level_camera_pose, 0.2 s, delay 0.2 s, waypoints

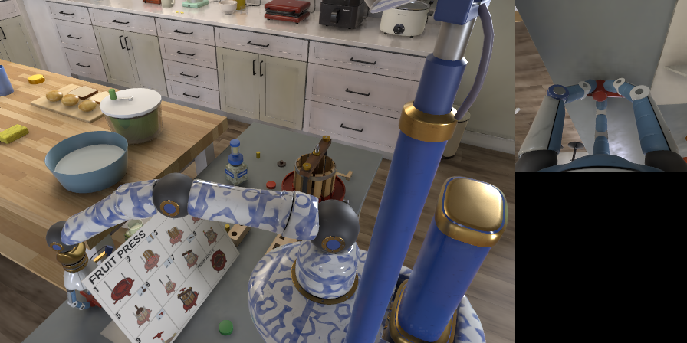R -473 900 595, -1 100 -1, 44 -1 -90, 16, tips 0 -16 146, 12 6 146, -16 10 147. Base. Camera 1703, -1 61 79, 100 1 0
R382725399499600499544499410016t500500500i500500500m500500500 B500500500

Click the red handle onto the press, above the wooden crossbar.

R382710399499600499544499410002t500515493i483491489m520487488
